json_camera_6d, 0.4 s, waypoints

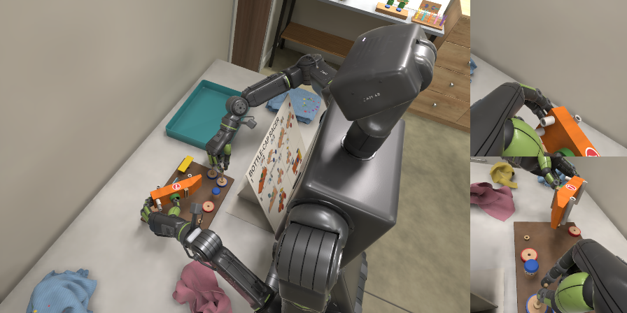R -43 41 1054, 14 84 53, -80 41 -43, 0, tips 15 38 125, 16 55 126, 6 43 74, -9 40 66, -21 39 59. L -222 136 893, -24 -45 86, 97 -9 23, 51, tips 14 -12 124, 24 -79 125, 6 -76 125, -10 -42 58, -22 -41 52. Base. Camera 963, 11 -62 -78
{"right": {"position": [-0.043, 0.041, 1.054], "rotation": [0.579, 0.367, -0.728, -0.804, 0.408, -0.434], "gripper": 0.000, "thumb": [0.015, 0.038, 0.125], "index": [0.016, 0.055, 0.126], "middle": [0.006, 0.043, 0.074], "ring": [-0.009, 0.040, 0.066], "little": [-0.021, 0.039, 0.059]}, "left": {"position": [-0.222, 0.136, 0.893], "rotation": [0.023, -0.888, -0.459, 0.969, -0.093, 0.228], "gripper": 0.051, "thumb": [0.014, -0.012, 0.124], "index": [0.024, -0.079, 0.125], "middle": [0.006, -0.076, 0.125], "ring": [-0.010, -0.042, 0.058], "little": [-0.022, -0.041, 0.052]}, "base": [0.000, 0.000, 0.000]}

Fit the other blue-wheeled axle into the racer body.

{"right": {"position": [-0.042, 0.037, 1.048], "rotation": [0.579, 0.367, -0.728, -0.804, 0.408, -0.433], "gripper": 0.000, "thumb": [0.015, 0.047, 0.122], "index": [0.017, 0.046, 0.123], "middle": [0.006, 0.043, 0.070], "ring": [-0.010, 0.040, 0.062], "little": [-0.020, 0.039, 0.055]}, "left": {"position": [-0.222, 0.136, 0.893], "rotation": [0.023, -0.888, -0.459, 0.969, -0.093, 0.228], "gripper": 0.036, "thumb": [0.015, -0.019, 0.124], "index": [0.023, -0.075, 0.126], "middle": [0.006, -0.073, 0.125], "ring": [-0.011, -0.041, 0.058], "little": [-0.021, -0.040, 0.053]}, "base": [0.000, 0.000, 0.000]}
